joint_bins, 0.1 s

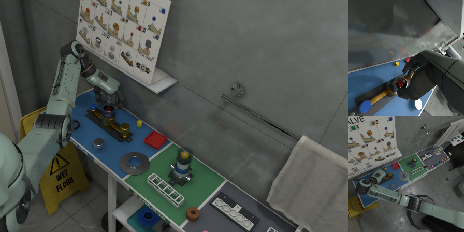R joints -45 61 50 -41 -112 84, 670 406 121, 2 -2 -100, 58 -81 3, 49, tips 19 22 149, 31 90 150, 8 90 150, -13 49 80. Torso joints 493. Camera 7 -450 988, 61 47 -64, 68 -72 12

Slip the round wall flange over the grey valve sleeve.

129 121 147 126 127 113 90 128 136 127 128 124 127 128 124 127 128 128 127 128
